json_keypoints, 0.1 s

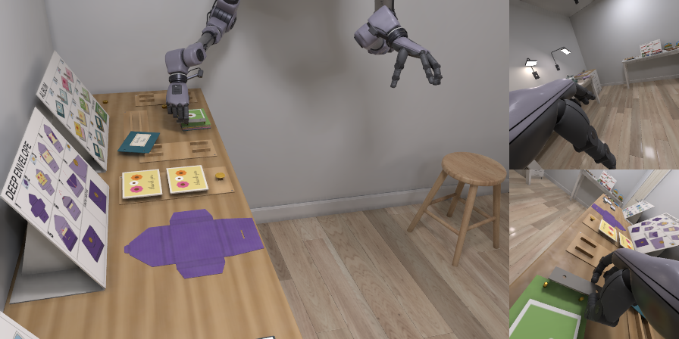R 345 -341 38, 1 2 -100, 89 46 1, 10, tips 15 29 108, 22 62 110, 5 45 64, -12 41 58, -27 39 52. L 330 401 300, 45 18 -87, -30 -89 -34, 96, tips 15 12 123, 26 -105 124, 5 -106 125, -16 -106 122, -40 -102 103. Base. Camera 1704 437 752, -81 -30 -50, -36 93 3
{"right": {"points": [344.2, -343.4, 158.0, 331.9, -347.9, 37.8, 358.1, -334.4, 38.3], "thumb": [15.3, 28.5, 108.1], "index": [22.2, 61.5, 109.7], "middle": [5.0, 44.6, 64.4], "ring": [-11.6, 41.3, 57.7], "little": [-27.5, 38.9, 52.1]}, "left": {"points": [275.9, 379.7, 405.2, 312.7, 349.4, 280.7, 347.5, 452.9, 319.9], "thumb": [15.0, 12.0, 123.1], "index": [25.9, -105.4, 124.4], "middle": [5.0, -106.2, 125.3], "ring": [-16.1, -106.4, 121.7], "little": [-39.7, -102.0, 103.2]}, "base": [0.0, 0.0, 0.000]}

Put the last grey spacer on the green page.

{"right": {"points": [323.5, -342.8, 154.0, 317.2, -341.0, 33.8, 334.9, -331.6, 34.7], "thumb": [16.4, 32.4, 106.5], "index": [22.3, 57.5, 107.9], "middle": [5.0, 44.1, 64.8], "ring": [-11.4, 41.1, 58.3], "little": [-27.2, 38.9, 52.7]}, "left": {"points": [275.2, 379.5, 404.9, 312.0, 349.2, 280.4, 346.8, 452.7, 319.6]}, "base": [0.0, 0.1, 0.000]}
